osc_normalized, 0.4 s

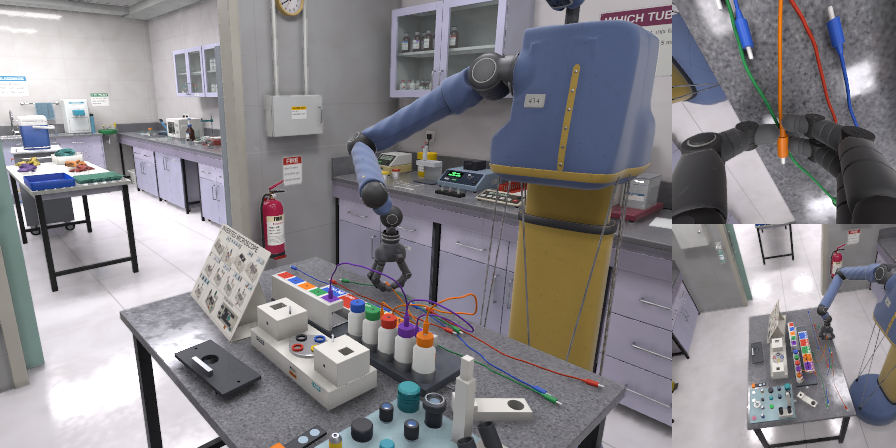R 431 -390 28, 0 0 -100, 84 -54 0, 5, tips 0 -17 158, 15 6 160, -15 14 160. Base. Camera 1669 499 690, -71 -65 -27, -68 74 -1

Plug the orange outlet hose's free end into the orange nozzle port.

[0.003, 0.001, 0.048, 0.002, 0.000, 0.014, 1.00, 0.000, 0.000, 0.000, 0.000, 0.000, 0.000, 0.000, 0.000, 0.000, 0.000, 0.000, 0.000]
